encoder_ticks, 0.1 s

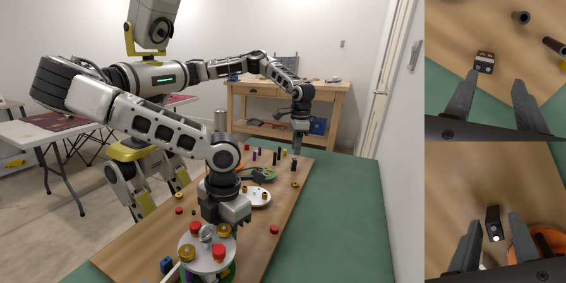R joints 101 40 -125 79 -76 65 -39, 517 -269 55, 0 0 -100, 96 -29 0, 31. L joints 103 31 -122 73 -71 69 -121, 542 220 93, 0 0 -100, -39 92 0, 40. Torso joints 376. Base. Camera 704 -578 424, -52 77 -36, 83 55 -2
3192,2499,630,2950,1187,2782,1602,31,3216,2402,655,2880,1238,2838,668,40,376,0,0,2048

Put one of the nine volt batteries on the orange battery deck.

3193,2500,630,2953,1187,2782,1604,31,3211,2394,657,2876,1237,2834,673,39,376,0,0,2048
